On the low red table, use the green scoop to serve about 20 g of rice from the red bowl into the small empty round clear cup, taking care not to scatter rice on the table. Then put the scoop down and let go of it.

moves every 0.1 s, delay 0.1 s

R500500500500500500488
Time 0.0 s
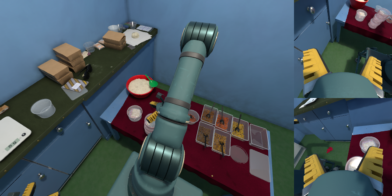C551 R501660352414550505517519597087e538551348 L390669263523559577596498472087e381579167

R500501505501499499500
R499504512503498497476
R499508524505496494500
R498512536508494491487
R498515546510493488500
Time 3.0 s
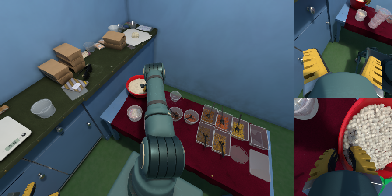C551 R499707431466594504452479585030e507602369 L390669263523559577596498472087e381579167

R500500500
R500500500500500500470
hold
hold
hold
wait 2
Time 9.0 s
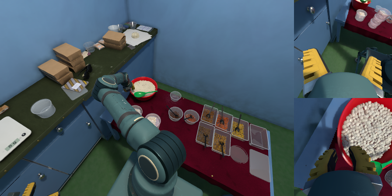C551 R462698436514594531595479522032e450607349 L390669263523559577596498472087e381579167

R500491499
hold
hold
hold
R502499500500498502500
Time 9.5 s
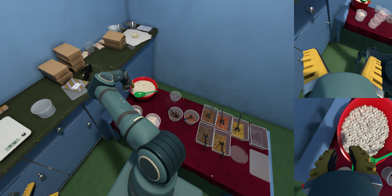C551 R462693435514594531595479522032e449602348 L390669263523559577596498472087e381579167

R505498500499494505500
R510496499497489509500e520477515
R513495499497484513500e533469521
R516493499497479516500e545469526
R519491499497476517500
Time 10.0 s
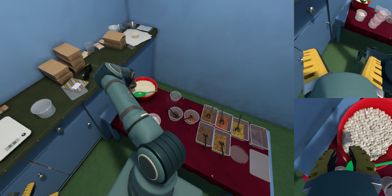C551 R467691434493596529591495541032e457593354 L390669263523559577596498472087e381579167

R520492499498476517500
R521492499500475517500
R523493499502474516500
R525494499503474515500
R527495498504474514500
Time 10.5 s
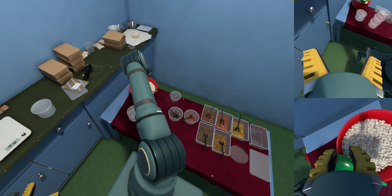C551 R478687434455588516561517578032e484586365 L390669263523559577596498472087e381579167

R529496498506473513500
R530498497508473510500
R532500497509473508500
R534502498509472507500
R534504498508473504500
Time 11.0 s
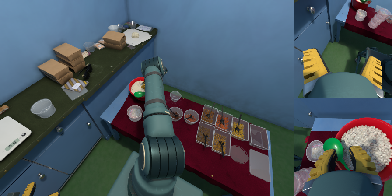C551 R495685432435576498511512599032e505595369 L390669263523559577596498472087e381579167

R532505497508475502500
R527505498507479501500
R520505499504484500500
R513504499502490499500
R506502499501495499500
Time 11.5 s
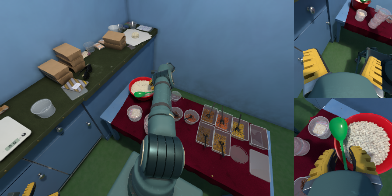C551 R509688431437575481471500596032e518613368 L390669263523559577596498472087e381578167

hold
hold
hold
R498503500
R496507499501500500497
R494512497
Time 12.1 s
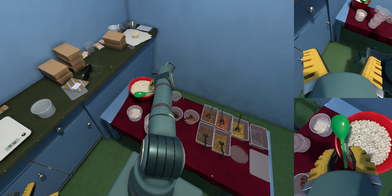C551 R510688431438576480468499595032e520616367 L390669263523559577596498472087e381579168

R492514496500499500496
R492515496
R492516496500500500497
R492515496501500500500
R492514496501499499500
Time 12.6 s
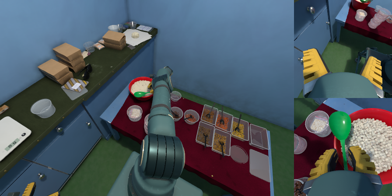C551 R506696429438576480468499595028e518619367 L390669263523559577596498472087e381579167

R493512497
R495509498
R498504499
R500501500
hold
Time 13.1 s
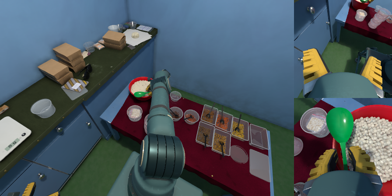C551 R503701428439577480467498594028e516622366 L390669263523559577596498472087e381579168

R500501500500500500472
hold
hold
hold
hold
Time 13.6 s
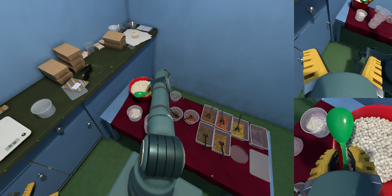C551 R503701428439577479467499594016e516622366 L390669263523559577596498472087e381579167

hold
hold
hold
hold
hold
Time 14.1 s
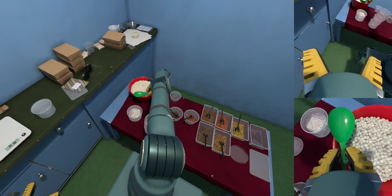C551 R503701428439577480467499594011e516622366 L390669263523559577596498472087e381579168

hold
R499499501
R498495502
R497490503
R498486503
R498487503
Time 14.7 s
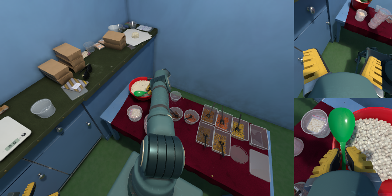C551 R503699428439577480467498594010e515620367 L390669263523559577596498472087e381579167

R498492502
R499496501
hold
hold
hold
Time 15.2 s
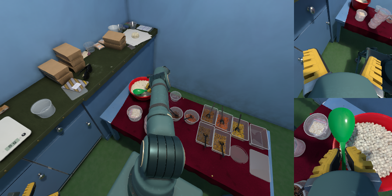C551 R502695429439577480467498594010e514616368 L390669263523559577596498472087e381579167

R501500501500503501500e497499500
R501501502501506501500
R500501503502511501500
R500501505503516502500
R501501506504519502500
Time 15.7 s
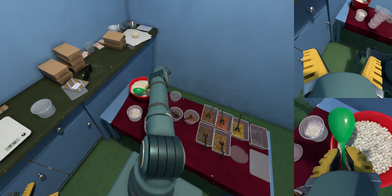C551 R502695430436576489479496598010e513613368 L390669263523559577596498472087e381578167

R502502506505522502500
R501502506505523502500
R501502507504523502500
R501501507504523502500
R502502507505523503500
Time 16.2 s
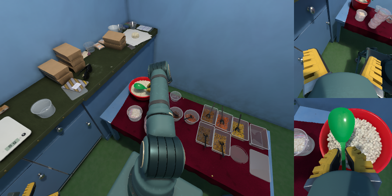C551 R503696434435573523521488597010e513601369 L390669263523559577596498472087e381578167

R502502506504521503500
R502503506504520504500e502493499
R501503504504517506500
R501504503504512509500
R502505503505507513500
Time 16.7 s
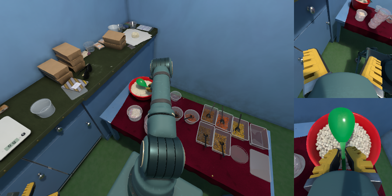C551 R504697437443565550555485582010e515595369 L390668263523559577596498472087e381578167

R501507501505503515500
R500507500505501517500
R500506500505501517500
R501506500505501515500
R501505499504500513500
